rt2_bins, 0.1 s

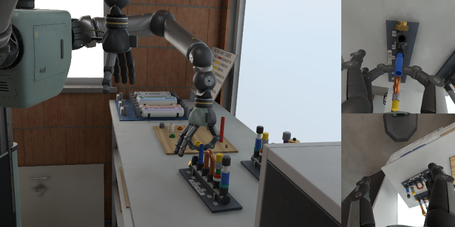R 361 -66 360, 0 0 -100, 0 100 0, 126, tips 0 -75 145, 23 74 147, 0 74 147, -23 74 147. L 583 152 109, 3 -14 -99, 88 48 -4, 10, tips 0 15 129, 23 -78 145, 0 -12 131, -23 -78 145. Base. Camera 711 -1074 573, -18 95 -27, 98 20 4

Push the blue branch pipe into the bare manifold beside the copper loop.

0 128 128 128 128 128 128 0 128 128 128 128 128 128 128 128 128 128 128 128 128 128 126 128 128 128 255 128 131 131 128 128 128 128 123 133 128 128 128 128 128 128
